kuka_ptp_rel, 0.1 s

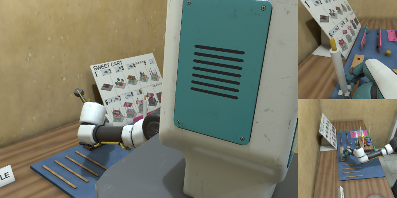R joints 30 7 44 -49 -52 136, 599 -433 82, 64 -11 -76, -17 -98 0, 17, tips 15 29 124, 24 60 126, 6 62 125, -10 42 56, -22 41 51. Torso joints 448. Base. Camera -130 404 617, 47 -81 -34, -86 -51 3

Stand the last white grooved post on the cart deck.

PTP_REL {A1 -2.96, A2 -0.26, A3 8.01, A4 1.97, A5 -3.92, A6 -3.82}
GRIP(2.5)
